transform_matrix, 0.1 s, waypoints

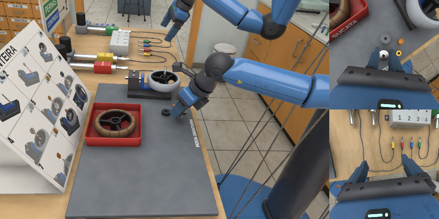R 474 -430 162, 40 -22 -89, 10 -96 28, 94. L 467 1 53, 32 -33 -89, -72 -69 0, 28. Camera 617 651 532, -13 -80 -59, -99 9 10
right matrix: 0.912 0.099 0.398 0.474 0.198 -0.956 -0.217 -0.430 0.359 0.276 -0.892 0.162; gripper: 0.094
left matrix: 0.619 -0.719 0.317 0.467 -0.637 -0.695 -0.333 0.001 0.460 0.004 -0.888 0.053; gripper: 0.028

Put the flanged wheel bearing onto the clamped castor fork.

right matrix: 0.915 0.107 0.390 0.474 0.201 -0.957 -0.207 -0.431 0.351 0.268 -0.897 0.163
left matrix: 0.617 -0.721 0.316 0.470 -0.638 -0.693 -0.335 -0.013 0.461 0.005 -0.888 0.119; gripper: 0.000
